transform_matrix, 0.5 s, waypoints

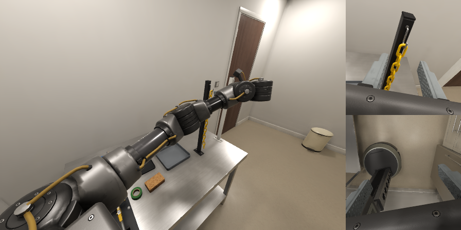R 321 -389 538, 0 0 -100, 0 -100 0, 110. L 772 223 534, 52 81 -27, 85 -52 9, 50. Base. Head 37 27. Camera 123 56 706, 71 54 -45, 61 -80 0
right matrix: 1.000 0.000 0.000 0.321 0.000 -1.000 0.000 -0.389 0.000 0.000 -1.000 0.538; gripper: 0.110
left matrix: 0.069 0.850 0.523 0.772 0.270 -0.520 0.810 0.223 0.960 0.085 -0.265 0.534; gripper: 0.050
base: 0.000 0.000 0.000
head: 0.651 0.468

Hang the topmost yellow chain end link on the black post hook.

right matrix: 1.000 0.000 0.000 0.322 0.000 -1.000 0.000 -0.390 0.000 0.000 -1.000 0.538
left matrix: 0.076 0.852 0.518 0.751 0.274 -0.517 0.811 0.188 0.959 0.081 -0.273 0.546
head: 0.647 0.469
